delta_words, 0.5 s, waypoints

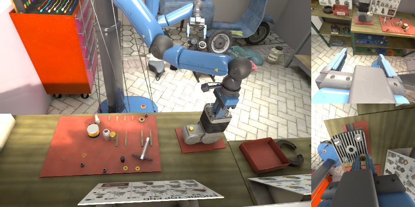R 300 560 497, 0 100 0, 17 0 -99, 18. L 300 545 1114, -3 54 -84, -100 0 4, 94. Base. Camera 803, 6 72 69, 100 -8 0

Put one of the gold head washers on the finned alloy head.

R down 15 away 1 tipaway 0 close 18 L right 0 B500500500
